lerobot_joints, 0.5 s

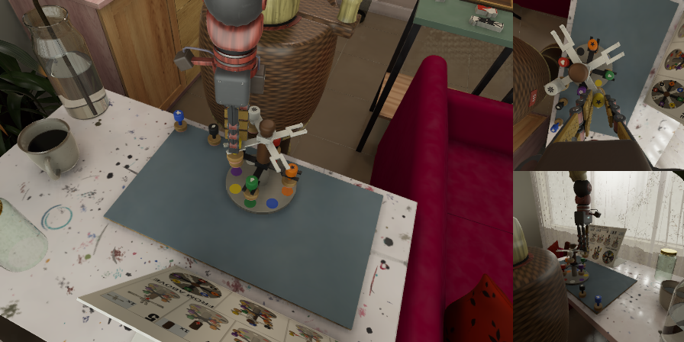R joints -18 -2 39 115 0 28 -94, 405 119 201, 0 0 -100, 93 37 0, 24. Torso joints 266. Camera 783 330 680, -55 -23 -80, -45 89 5
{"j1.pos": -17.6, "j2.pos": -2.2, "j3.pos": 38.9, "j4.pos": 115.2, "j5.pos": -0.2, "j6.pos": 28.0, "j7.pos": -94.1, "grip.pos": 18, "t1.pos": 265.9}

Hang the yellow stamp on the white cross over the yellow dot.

{"j1.pos": -17.5, "j2.pos": -2.3, "j3.pos": 39.0, "j4.pos": 115.3, "j5.pos": -0.1, "j6.pos": 27.4, "j7.pos": -94.2, "grip.pos": 29, "t1.pos": 265.9}
